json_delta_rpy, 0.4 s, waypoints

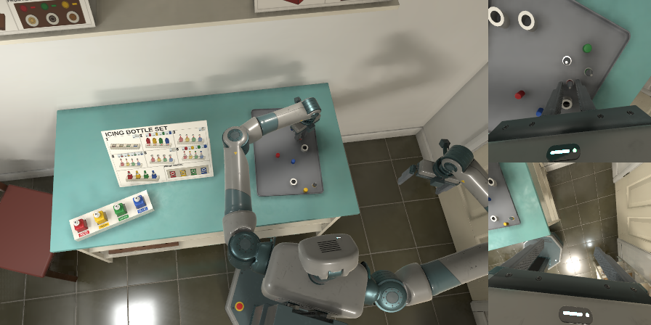R 481 -321 319, 0 0 -100, 0 -100 0, 128. L 703 131 32, 0 0 -100, 78 -63 0, 31. Base. Camera -121 212 1659, 36 8 -93, 27 -96 2

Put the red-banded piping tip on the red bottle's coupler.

{"right": {"position": {"x": -0.2, "y": 0.0, "z": 0.1}, "rotation": {"roll": 0.0, "pitch": -0.1, "yaw": 0.0}}, "left": {"position": {"x": 0.0, "y": -0.3, "z": -12.6}, "rotation": {"roll": -0.1, "pitch": -0.2, "yaw": 0.0}}, "base": {"forward": -0.2, "left": 0.1, "turn_left": 0.0}}
